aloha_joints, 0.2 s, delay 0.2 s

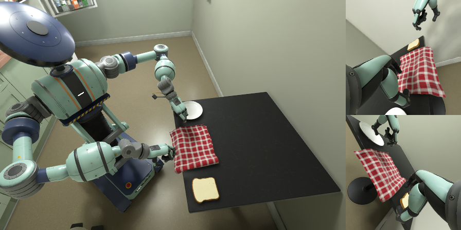R joints 95 24 -101 93 68 -35 10, 617 46 116, 36 3 -93, 36 92 17, 38, tips 15 10 114, 15 83 115, 6 44 74, -10 40 66. L joints 69 77 -75 129 47 -54 44, 510 297 96, 21 5 -98, -94 30 -18, 33, tips 16 -14 110, 15 -79 111, 6 -44 74, -10 -40 66. Torso joints 263. Camera 884 -186 826, -44 50 -75, 78 62 -5
[1.202, 1.351, -1.300, 2.246, 0.817, -0.939, 0.763, 0.34, 0.016, -0.014, 0.110, 0.015, -0.079, 0.111, 0.006, -0.044, 0.074, -0.010, -0.040, 0.066, 1.666, 0.413, -1.763, 1.622, 1.182, -0.618, 0.177, 0.40, 0.015, 0.010, 0.114, 0.015, 0.083, 0.115, 0.006, 0.044, 0.074, -0.010, 0.040, 0.066, 0.263]

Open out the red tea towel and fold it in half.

[1.245, 1.256, -1.338, 1.913, 1.211, -0.815, 0.134, 0.25, 0.016, -0.019, 0.107, 0.016, -0.073, 0.107, 0.006, -0.043, 0.074, -0.010, -0.040, 0.066, 1.666, 0.413, -1.763, 1.621, 1.182, -0.618, 0.176, 0.40, 0.015, 0.010, 0.114, 0.015, 0.083, 0.115, 0.006, 0.044, 0.075, -0.010, 0.040, 0.066, 0.263]
